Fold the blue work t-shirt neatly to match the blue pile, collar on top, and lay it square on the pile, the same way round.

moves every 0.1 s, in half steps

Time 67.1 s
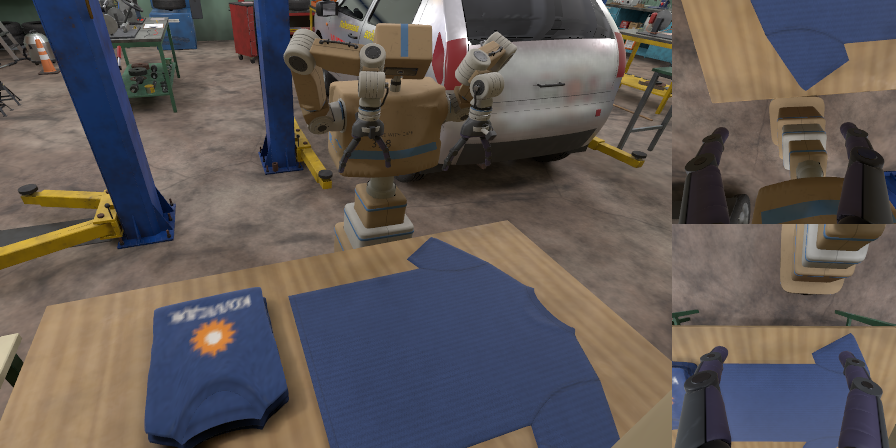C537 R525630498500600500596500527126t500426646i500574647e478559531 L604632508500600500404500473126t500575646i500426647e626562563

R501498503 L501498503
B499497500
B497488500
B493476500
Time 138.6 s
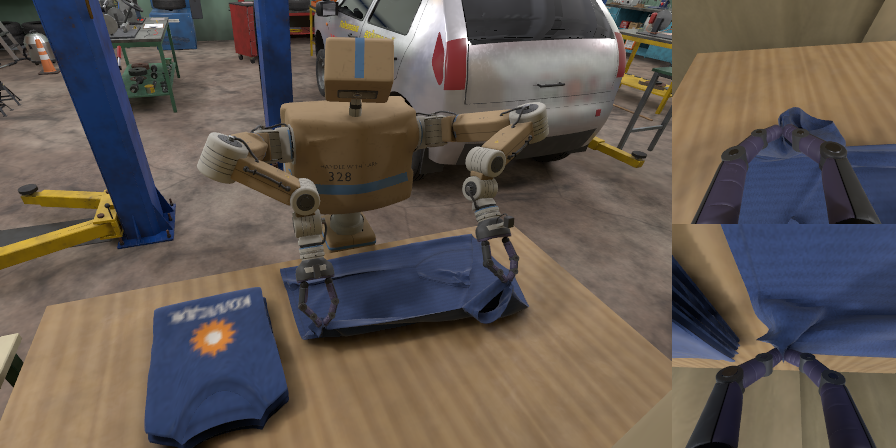C537 R496679393518574435596500527000t500491646i500507646e439596438 L610664418521564426404500473000t500506647i500491647e635594499

R507498472 B484500500
R507498472 B484500500
R509498468 B483500500
R509496468 B482500500
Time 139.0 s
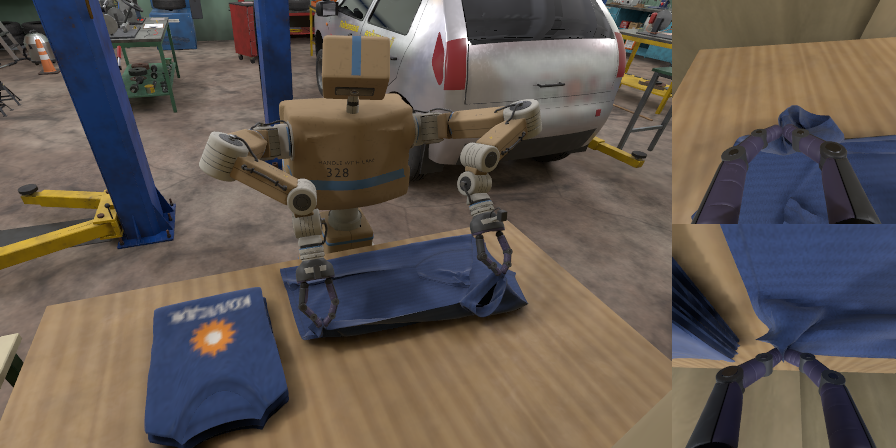C537 R496679393518574435596500527000t500491646i500507646e438598444 L608664425521564426404500473000t500506647i500491647e633594505

R508496470 B482500500
R509496468 B482500500
R508496467 B482500500
R508496467 B482500500
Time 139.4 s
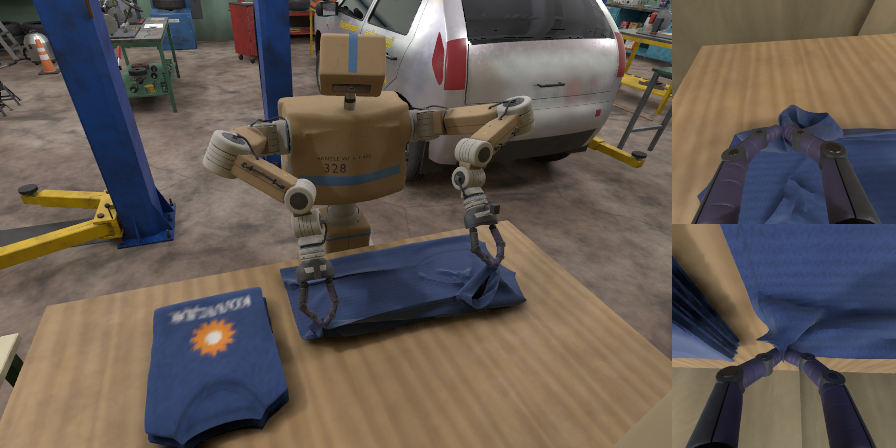C537 R496679393518574435596500527000t500491646i500507646e438599451 L607664432521564426404500473000t500506647i500491647e631594512

R508496470e518506497 B482500500
R508498470e520504498 B483500500
R509498468 B483500500
R508496470 B483500500
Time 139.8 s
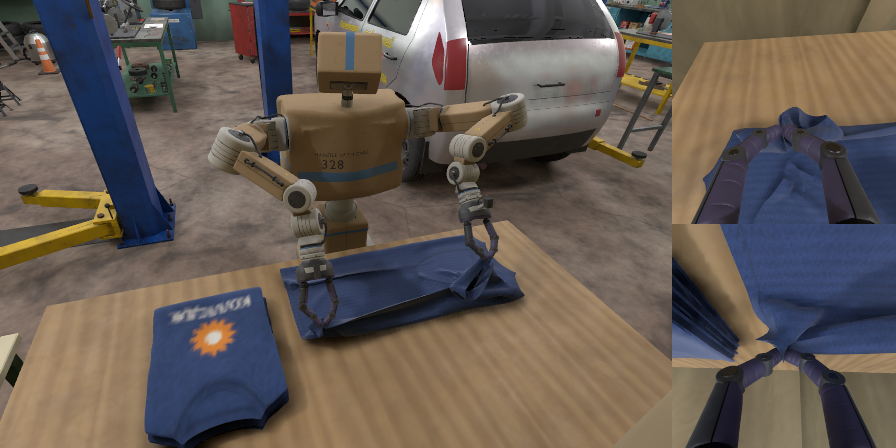C537 R497679393518574435596500527000t500491646i500507646e439600457 L604664439521564426404500473000t500506647i500491647e629594519

R507496472 B483500500
R506496474 B484500500
R508496475 B485500500
R508498475 B486500500
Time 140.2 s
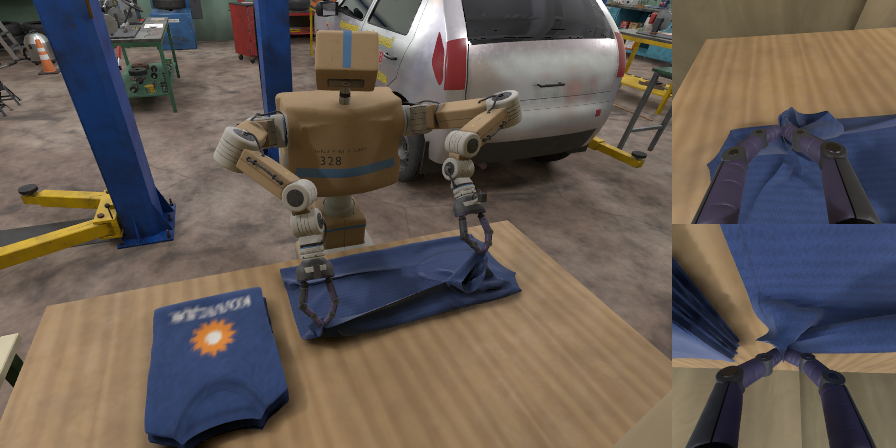C537 R496679393518574435596500527000t500491646i500507646e440602463 L603664446521564426404500473000t500506647i500491647e628594526

R505496475 B487500500
R505496480 B488500500
R505498480 B488500500
R505498484 B489500500
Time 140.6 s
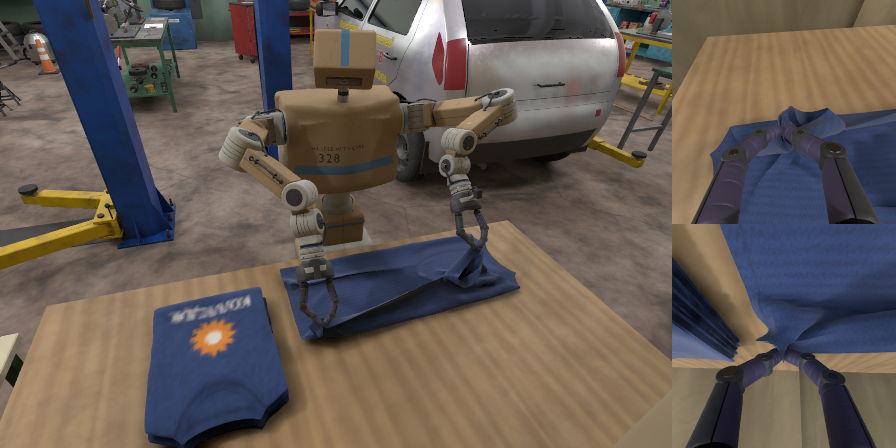C537 R496679393518574435596500527000t500491646i500507646e442604467 L601664450521564426404500473000t500506647i500491647e626594531

R504496486 B491500500
R503496488 B492500500
R502498489 B493500500
R501498491 B494500500
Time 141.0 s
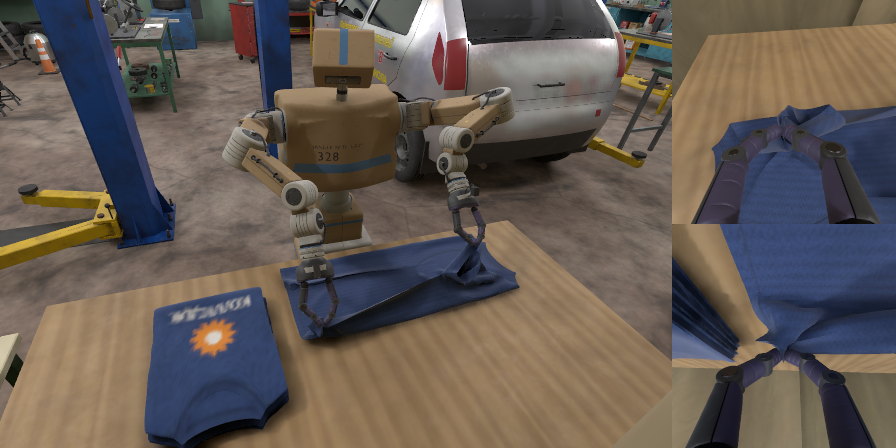C537 R496679393518574435596500527000t500491646i500507646e443605470 L601664453521564426404500473000t500506647i500491647e625594534

R500496496 B496500500
R501496498 B497500500
R500498500
hold
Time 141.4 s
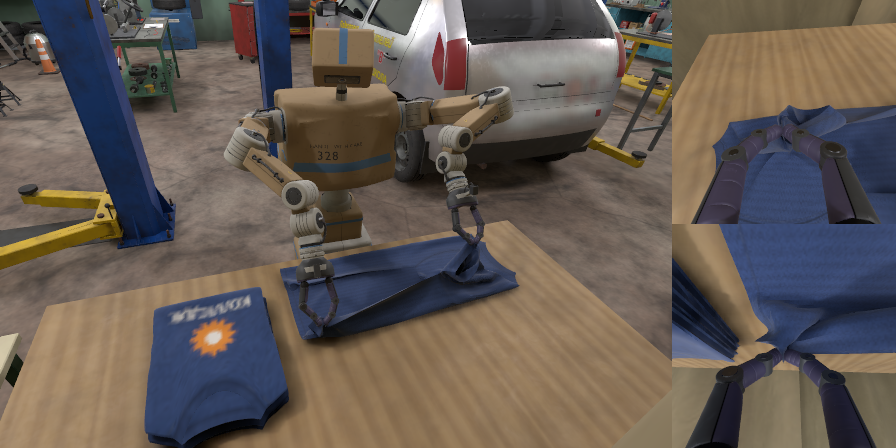C537 R496679393518574435596500527000t500491646i500507646e444606472 L600664454521564426404500473000t500506647i500491647e625594535

hold
hold
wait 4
R498498508 L497502505497500498500
R496500511498500499500 L495508509494500499500
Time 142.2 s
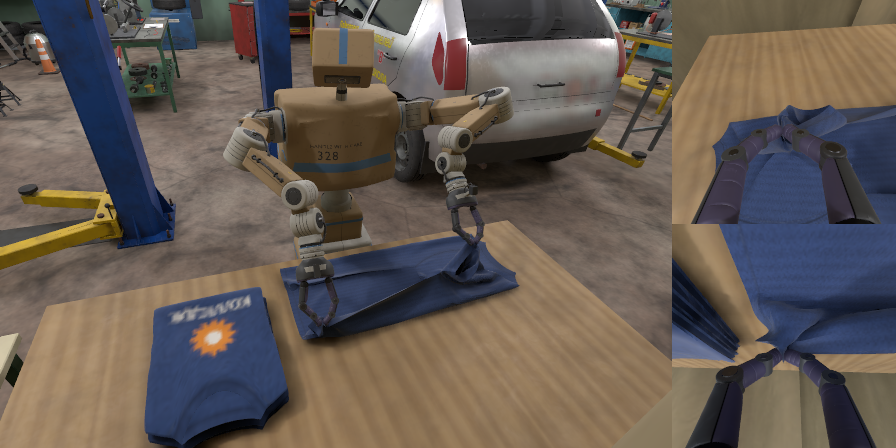C537 R496679394518574435596500527000t500491646i500507646e444606472 L600665455521563426404500473000t500506647i500491647e625594535

R494502518497500498500 L493514512490500497500
R493502519494500499500 L495516513488500497500
R492504521494500499500 L492520514486500496500
R492506521494500499500 L494524515484500495500
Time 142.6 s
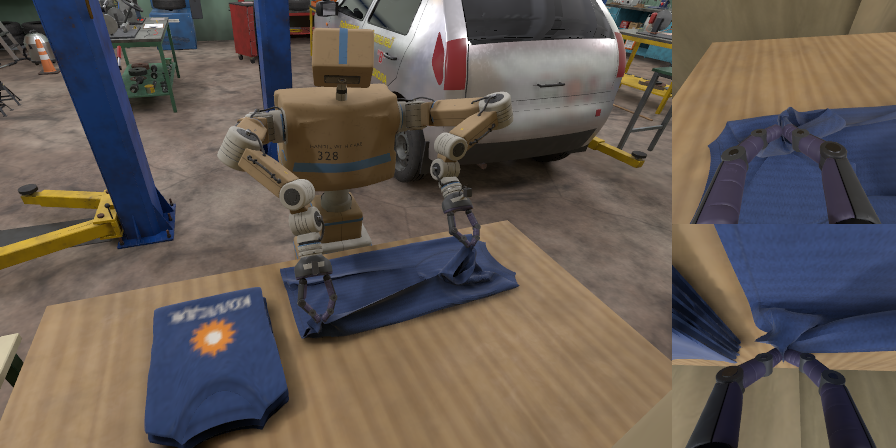C537 R495681397519571432596500527000t500491646i500507646e440606472 L599669457522556420404500473000t500506647i500491647e626598534

R491510520 L491528516484500495500
R491512523495500497500 L490530517482500494500
R491512523494500499500 L490532517482502494500
R491512523494500499500 L488536516482502494500t500470480e498534487
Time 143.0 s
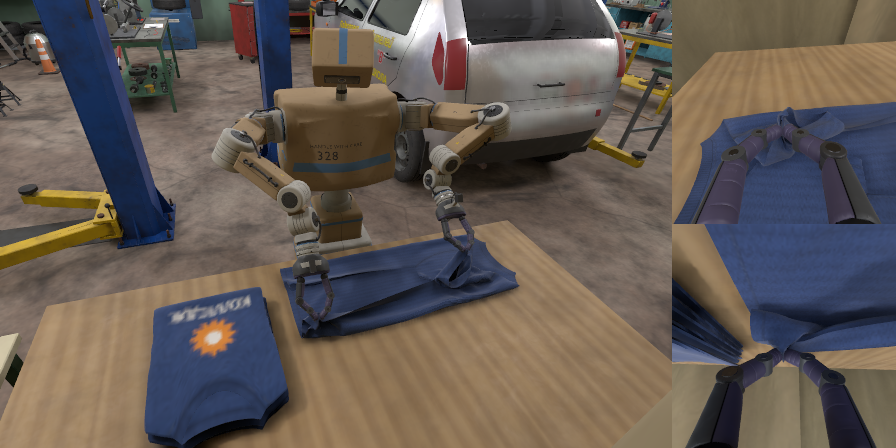C537 R494683401519568430596500527000t500491646i500507646e436607471 L598675459524546414404500474000t500506647i500491647e626606531

R493512519494500499500 L488536516481500496500e476506474
R493514519495500497500 L490536517481500496500e440480448
R493516517495500497500e486524496 L495532516482498494500e420492439
R494516515494500499500e486528496 L494530510482500494500e426524440
